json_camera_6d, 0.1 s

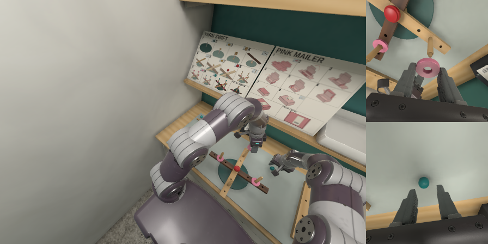R 571 271 756, 21 46 86, -73 -52 45, 38. L 398 142 690, 29 68 67, 23 -73 64, 43. Base. Camera 813, 0 -66 -75
{"right": {"position": [0.571, 0.271, 0.756], "rotation": [-0.656, 0.720, -0.226, -0.726, -0.520, 0.451], "gripper": 0.038}, "left": {"position": [0.398, 0.142, 0.690], "rotation": [-0.929, 0.031, 0.369, 0.230, -0.734, 0.640], "gripper": 0.043}, "base": [0.000, 0.000, 0.000]}

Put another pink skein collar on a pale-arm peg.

{"right": {"position": [0.571, 0.271, 0.756], "rotation": [-0.656, 0.720, -0.226, -0.726, -0.519, 0.451], "gripper": 0.038}, "left": {"position": [0.398, 0.144, 0.693], "rotation": [-0.929, 0.032, 0.368, 0.229, -0.733, 0.640], "gripper": 0.033}, "base": [0.000, 0.000, 0.000]}
